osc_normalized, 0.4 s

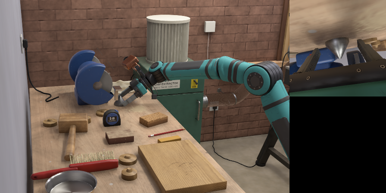R 1047 -130 23, 59 56 -58, -69 72 -1, 94. Camera 123 1360 660, 45 -83 -33, -88 -48 1

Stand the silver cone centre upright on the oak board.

[0.011, 0.014, -0.012, 0.000, 0.000, 0.001, -0.71]
